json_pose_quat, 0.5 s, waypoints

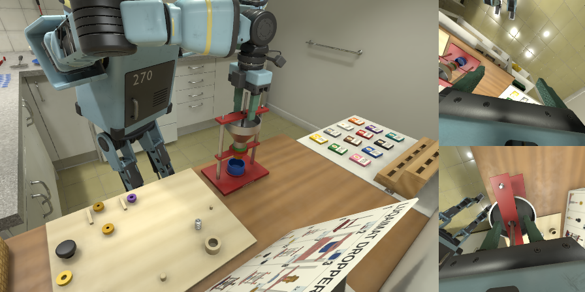R 530 -103 227, 0 0 -100, 90 -43 0, 48. L 390 190 349, 0 0 -100, 0 100 0, 110. Base. Camera 730 -638 488, -37 74 -56, 87 49 6
{"right": {"position": [0.530, -0.103, 0.227], "rotation": [0.000, -0.846, -0.534, 0.000], "gripper": 0.048}, "left": {"position": [0.390, 0.190, 0.349], "rotation": [0.000, -0.001, 1.000, 0.000], "gripper": 0.110}, "base": [0.000, 0.000, 0.000]}

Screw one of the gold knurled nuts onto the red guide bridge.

{"right": {"position": [0.530, -0.103, 0.283], "rotation": [0.002, -0.841, -0.541, -0.001]}, "left": {"position": [0.389, 0.190, 0.349]}}
